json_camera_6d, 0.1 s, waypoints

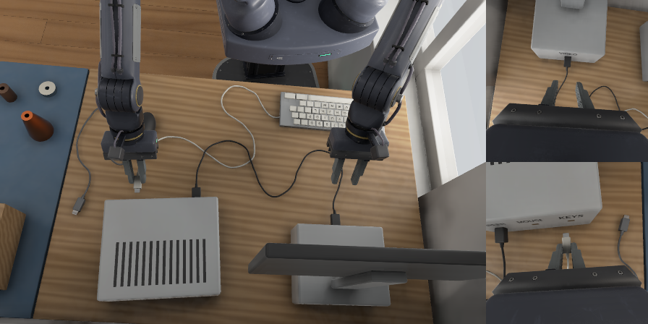R -248 35 885, -4 75 66, -100 2 -8, 16. L 227 36 842, -8 76 65, -100 -5 -7, 35. Camera 1691, 8 -36 -93
{"right": {"position": [-0.248, 0.035, 0.885], "rotation": [0.071, 0.659, -0.749, -0.997, 0.017, -0.080], "gripper": 0.016}, "left": {"position": [0.227, 0.036, 0.842], "rotation": [0.014, 0.650, -0.760, -0.996, -0.055, -0.065], "gripper": 0.035}}

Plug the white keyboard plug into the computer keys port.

{"right": {"position": [-0.260, 0.047, 0.881], "rotation": [0.082, 0.657, -0.749, -0.996, 0.023, -0.089], "gripper": 0.000}, "left": {"position": [0.231, 0.001, 0.831], "rotation": [0.019, 0.657, -0.753, -0.997, -0.045, -0.065], "gripper": 0.035}}
